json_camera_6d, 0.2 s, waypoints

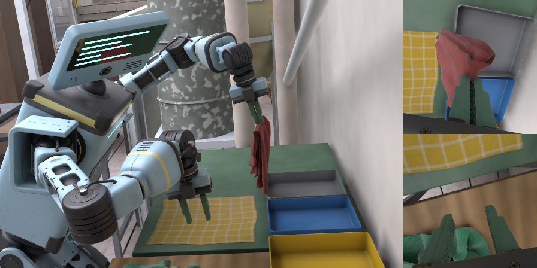R -8 214 1330, 25 91 34, 97 -20 -16, 40. L 177 -45 1593, 33 90 27, 93 -27 -25, 3. Base. Camera 720, -9 -95 -30
{"right": {"position": [-0.008, 0.214, 1.330], "rotation": [0.078, -0.370, 0.926, 0.966, -0.202, -0.162], "gripper": 0.040}, "left": {"position": [0.177, -0.045, 1.593], "rotation": [0.153, -0.331, 0.931, 0.930, -0.270, -0.249], "gripper": 0.003}, "base": [0.000, 0.000, 0.000]}

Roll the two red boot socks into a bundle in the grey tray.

{"right": {"position": [-0.007, 0.214, 1.330], "rotation": [0.075, -0.372, 0.925, 0.966, -0.204, -0.160], "gripper": 0.040}, "left": {"position": [0.278, 0.017, 1.609], "rotation": [0.076, -0.313, 0.947, 0.935, -0.307, -0.177], "gripper": 0.000}, "base": [0.000, -0.001, -0.001]}
